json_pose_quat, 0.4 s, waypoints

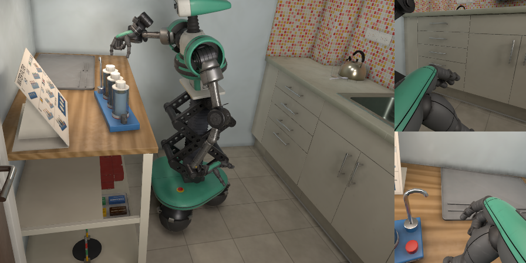R 433 -52 1044, 17 31 -94, 88 -47 0, 47, tips 15 4 124, 15 89 125, 7 44 74, -10 40 66, -21 39 60. L -112 350 505, -77 31 -55, 60 64 -48, 96, tips 15 12 123, 21 -106 124, 4 -106 125, -13 -107 122, -28 -104 102. Base. Camera 611 1662 1532, -32 -82 -47, -95 30 12
{"right": {"position": [0.433, -0.052, 1.044], "rotation": [0.090, -0.845, -0.504, -0.155], "gripper": 0.047, "thumb": [0.015, 0.004, 0.124], "index": [0.015, 0.089, 0.125], "middle": [0.007, 0.044, 0.074], "ring": [-0.010, 0.040, 0.066], "little": [-0.021, 0.039, 0.060]}, "left": {"position": [-0.112, 0.350, 0.505], "rotation": [0.472, -0.423, -0.772, 0.055], "gripper": 0.096, "thumb": [0.015, 0.012, 0.123], "index": [0.021, -0.106, 0.124], "middle": [0.004, -0.106, 0.125], "ring": [-0.013, -0.107, 0.122], "little": [-0.028, -0.104, 0.102]}, "base": [0.000, 0.000, 0.000]}

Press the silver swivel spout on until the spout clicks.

{"done": true}
